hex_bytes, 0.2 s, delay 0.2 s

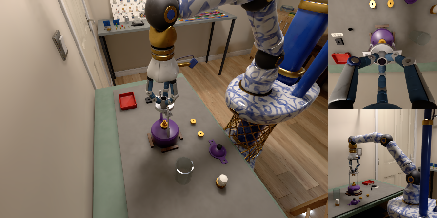R -8 338 394, -1 100 0, -26 0 -97, 17, tips 0 -17 146, 15 8 146, -14 8 146. Base. Camera 567, -2 70 71, 100 2 0

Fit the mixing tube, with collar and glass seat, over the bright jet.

7FF802884800800800FBF800800800800800800800800800800800800
